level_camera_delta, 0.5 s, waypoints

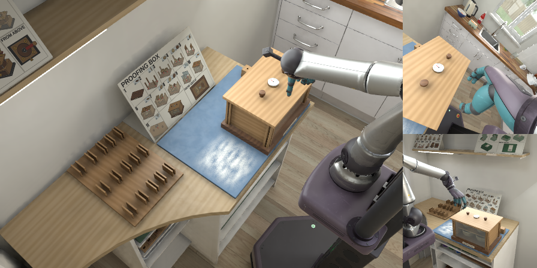R 313 945 856, 0 100 0, 62 0 79, 62, tips 15 8 124, 23 85 126, 6 85 125, -10 40 66, -22 39 59. Base. Camera 1283, -1 82 57, 100 1 0

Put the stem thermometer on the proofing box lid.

done
